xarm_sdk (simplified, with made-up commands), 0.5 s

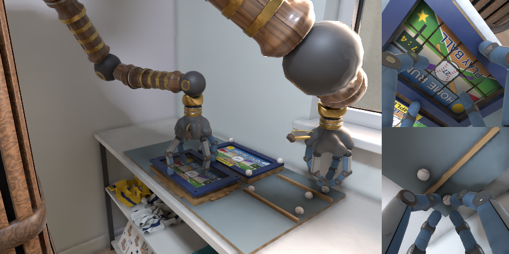R 753 -323 66, 12 0 -99, 99 0 12, 29, tips 0 -25 179, 24 0 179, 0 24 179, -24 0 179. L 462 -3 70, 0 0 -100, -100 0 0, 161, tips 0 89 178, 53 0 177, 0 -91 179, -53 0 177. Base. Camera -50 -713 488, 55 78 -31, 82 -58 0
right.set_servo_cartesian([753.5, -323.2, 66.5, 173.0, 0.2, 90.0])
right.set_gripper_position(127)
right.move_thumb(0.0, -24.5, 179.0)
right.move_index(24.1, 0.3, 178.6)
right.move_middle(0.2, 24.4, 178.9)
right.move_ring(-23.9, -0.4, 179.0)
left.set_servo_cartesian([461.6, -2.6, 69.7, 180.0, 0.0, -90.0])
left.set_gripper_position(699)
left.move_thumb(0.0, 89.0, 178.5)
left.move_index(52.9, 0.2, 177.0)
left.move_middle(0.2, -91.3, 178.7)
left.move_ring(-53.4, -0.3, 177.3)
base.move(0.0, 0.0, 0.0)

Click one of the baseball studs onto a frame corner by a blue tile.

right.set_servo_cartesian([763.8, -323.0, 43.7, 173.1, 0.2, 90.0])
right.set_gripper_position(128)
right.move_index(24.3, 0.3, 178.6)
right.move_middle(0.2, 24.2, 179.0)
right.move_ring(-24.1, -0.4, 179.0)
left.set_servo_cartesian([462.8, -2.5, 64.3, 180.0, 0.1, -90.0])
left.set_gripper_position(636)
left.move_thumb(0.0, 69.5, 179.7)
left.move_index(52.5, 0.2, 176.9)
left.move_middle(0.3, -59.9, 178.7)
left.move_ring(-52.7, -0.3, 176.9)
base.move(0.1, 0.0, 0.0)
